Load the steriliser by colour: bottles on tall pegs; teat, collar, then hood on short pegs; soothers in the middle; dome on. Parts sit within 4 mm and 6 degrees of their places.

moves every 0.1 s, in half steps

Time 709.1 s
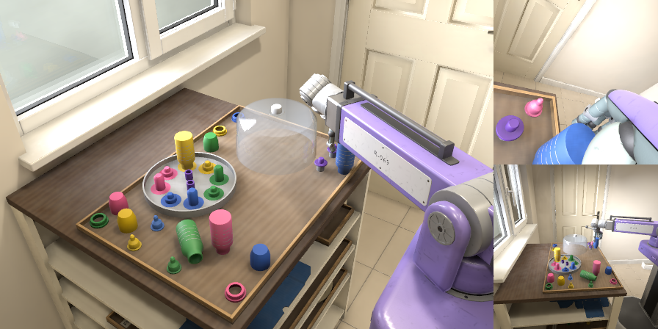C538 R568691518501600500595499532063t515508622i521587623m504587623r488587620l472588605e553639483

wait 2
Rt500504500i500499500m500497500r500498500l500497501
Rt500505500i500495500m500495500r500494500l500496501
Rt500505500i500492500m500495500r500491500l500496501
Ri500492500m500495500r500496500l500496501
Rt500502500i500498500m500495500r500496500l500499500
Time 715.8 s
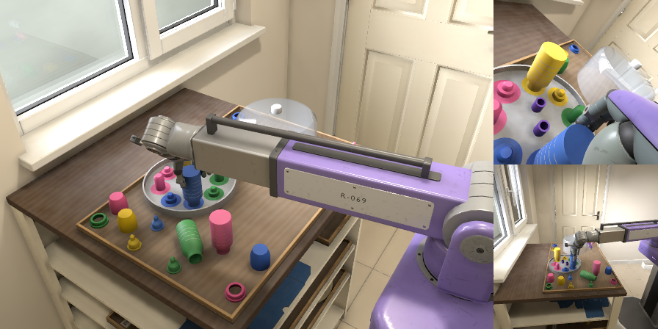C538 R462688484497600502548500588048t515514622i521578623m504578624r488571620l472572608e477637446

Rt500499500i500502500m500501500r500502500l500502500
Rt500499500m500501500l500502500
Rt500497500i500504500m500503500r500504500l500503500
Rt500494500i500507500m500508500r500508500l500508499
Rt500495500r500511500l500511498
Rt500498500m500505499r500511500
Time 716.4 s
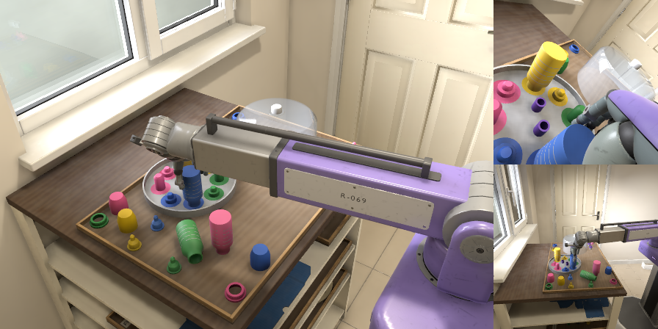C538 R462688484497600502548500588062t515509622i521586623m504585624r488581620l472583606e477637446

R503496500l500506498
R503486500i500499500
R503470500i500499500
R504450496
R510438487t500499500i500501500m500501500r500501500l500501500
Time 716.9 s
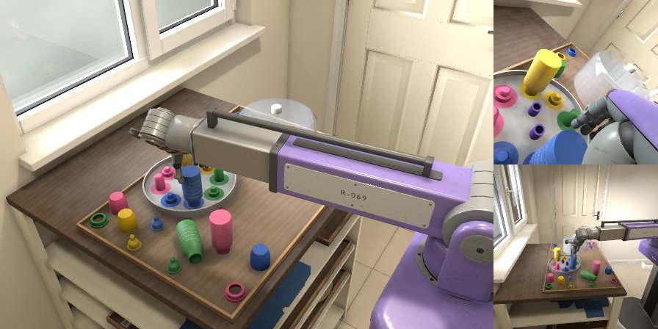C538 R462681483497600502548500588061t515509622i521585623m504586623r488586620l472587605e477632445

R524444457
R541456428500502497500
R552474405500504497500
R553486401497504497500
R554500400497504497500
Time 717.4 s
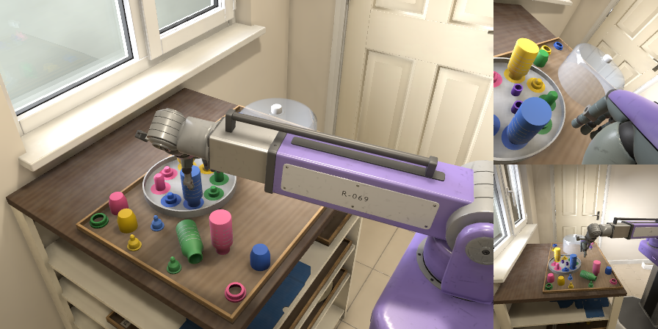C538 R472673464498600502550499587063t515508622i521586623m504587623r488587620l472587605e485625431

R554508403496502496500
R548518413497502497500
R541524426497502497500
R531524444
R523520461497502497500
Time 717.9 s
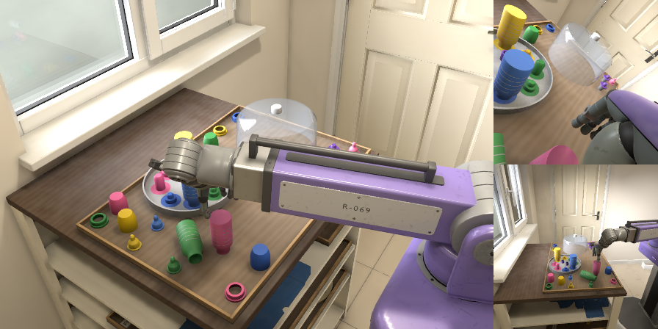C538 R482678446500600501551499586063t515508622i521586623m504587623r488587620l472587605e495629414

R512510481
hold
R503500500
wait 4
R500500503
hold
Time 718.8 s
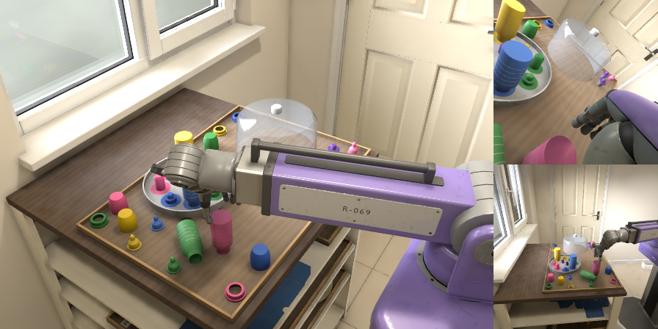C538 R483679444501600500552500586063t515508622i521586623m504587623r488587620l472587605e496630412

hold
hold
R503508500
R503518500
R500530500
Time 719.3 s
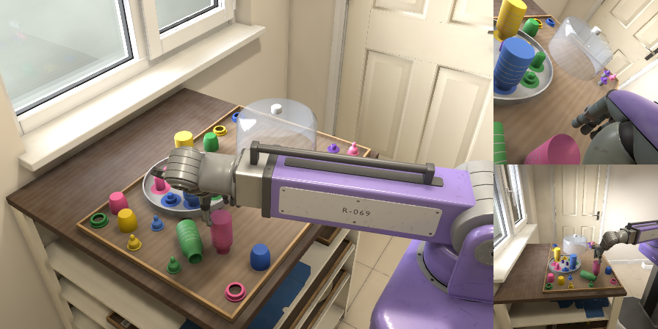C538 R483682444501600500552500586063t515508622i521586623m504587623r488587620l472587605e496631412

R500536500500500503500
R500536500
R501530501
R501520501
R503516503
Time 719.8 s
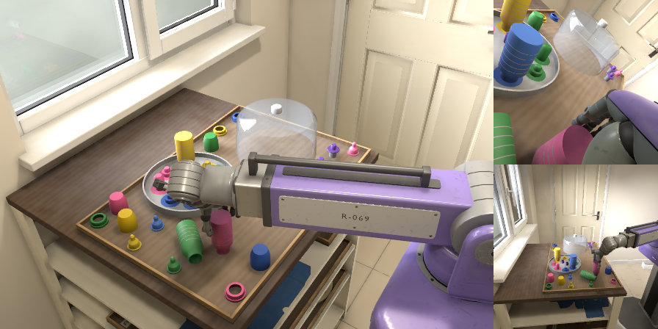C538 R482689444500600500552500586063t515508622i521586623m504587623r488587620l472587605e496638412

R503510503
R501506501
R501502501
hold
Rt500502500i500501500m500498500l500499500
Rt500505500i500497500m500495500r500497499l500496501
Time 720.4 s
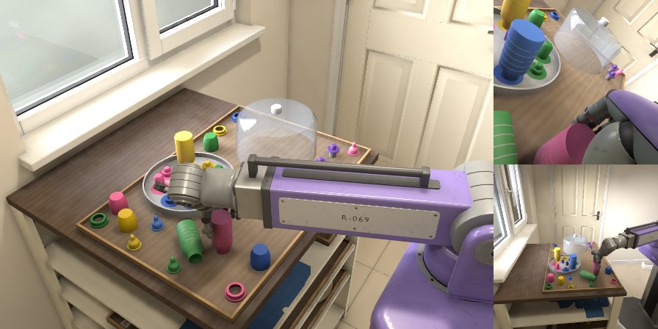C538 R482691444500600500552500586062t515509622i521587623m504586623r488587620l472587605e496639412

Rt500505500i500494500r500493499
Rt500504500i500491500m500495500r500495500l500494502
Ri500498500m500495500r500495500l500495501
Ri500498500m500495500r500496500l500499500
Rt500502500i500498500l500498500
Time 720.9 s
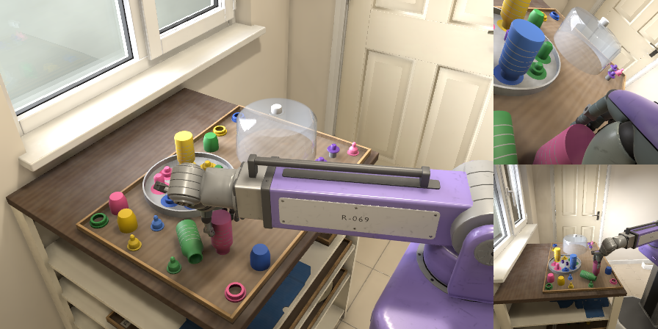C538 R482691444500600500552500586050t515514622i521580623m504578623r488579619l472581606e496639412

Rt500503500i500499500
Rt500504500i500498500
Rt500501500i500503500r500498500l500498501
Rt500507499i500499500m500497500r500497500l500497501
Rt501514497i500495499m500495499
